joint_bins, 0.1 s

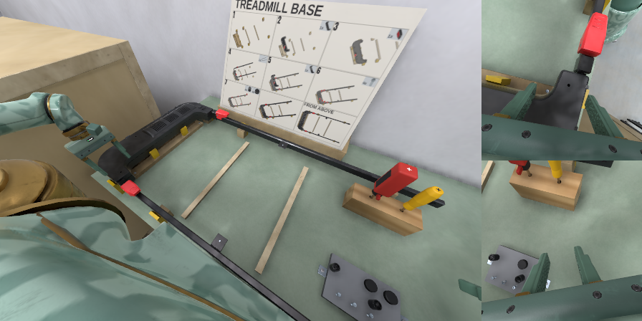R joints -11 65 18 132 -136 87 -25, 404 -354 153, 43 25 -87, 51 -86 1, 40. L joints 92 115 -104 92 -96 93 -145, 212 602 116, 3 -35 -94, -100 -4 -2, 78. Torso joints 303. Base. Head 32 50. Camera 145 41 554, 54 34 -77, 53 -85 0

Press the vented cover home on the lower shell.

128 128 128 128 128 128 128 93 131 126 127 124 132 125 141 182 128 128 128 128 128 128
